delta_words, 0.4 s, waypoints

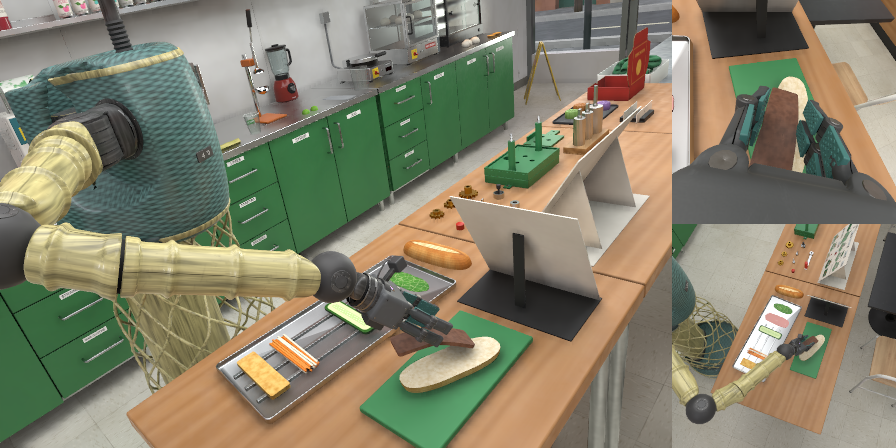R 68 593 733, 69 70 18, 24 1 -97, 46. Base. Camera 708, -8 43 90, 98 19 0

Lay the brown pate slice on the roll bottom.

R right 27 down 15 near 19 ccw 6 close 1 B500500500
